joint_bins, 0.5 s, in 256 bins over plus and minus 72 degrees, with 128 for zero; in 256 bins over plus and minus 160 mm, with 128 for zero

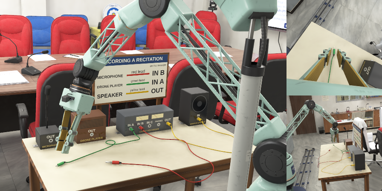R joints -28 44 93 31 46 -107, 718 511 83, -14 34 -93, 92 38 0, 28. Torso joints 21. Base. Camera -740 888 780, 85 -44 -29, -44 -90 5

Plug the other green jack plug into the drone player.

128 131 127 129 127 125 40 128 128 128 128
